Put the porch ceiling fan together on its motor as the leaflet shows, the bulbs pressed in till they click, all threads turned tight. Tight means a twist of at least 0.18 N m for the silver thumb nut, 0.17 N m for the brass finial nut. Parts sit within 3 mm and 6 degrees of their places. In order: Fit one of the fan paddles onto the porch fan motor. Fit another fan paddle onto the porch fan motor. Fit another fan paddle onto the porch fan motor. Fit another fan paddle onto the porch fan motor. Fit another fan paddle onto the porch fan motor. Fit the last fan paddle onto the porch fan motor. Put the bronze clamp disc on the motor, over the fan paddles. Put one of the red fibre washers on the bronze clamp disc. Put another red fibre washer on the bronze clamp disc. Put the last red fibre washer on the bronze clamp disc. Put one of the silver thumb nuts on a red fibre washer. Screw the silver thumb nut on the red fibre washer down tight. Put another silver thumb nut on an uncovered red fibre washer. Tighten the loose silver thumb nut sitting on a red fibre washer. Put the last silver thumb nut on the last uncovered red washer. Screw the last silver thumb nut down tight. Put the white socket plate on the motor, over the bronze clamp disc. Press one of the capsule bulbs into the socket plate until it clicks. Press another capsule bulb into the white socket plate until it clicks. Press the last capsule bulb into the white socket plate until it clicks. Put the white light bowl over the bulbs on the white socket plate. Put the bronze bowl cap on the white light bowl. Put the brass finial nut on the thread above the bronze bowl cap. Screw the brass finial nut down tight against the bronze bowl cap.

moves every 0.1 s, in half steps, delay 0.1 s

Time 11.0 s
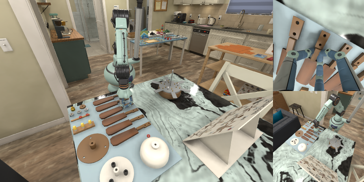C535 R481643404500600500546500411008t500480645i509505642m499506644e476521467

hold
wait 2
R500490500
R502472501
R509444504500498500500
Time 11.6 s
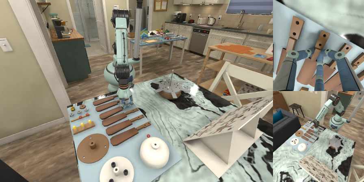C535 R481642404500600500546500411008t500480645i509506642m499506644e476520467

R521418509500492500500
R544408520500482500500
R568410530500474500500
R583412535500470500500
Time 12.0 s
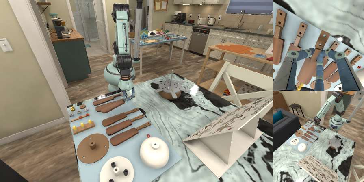C535 R486626406500600500552500415008t500480645i509506642m499506644e477513476

R587416535502468500500
R587418535502466500500
R588416537502466500500m526477471
R588416537502466500500
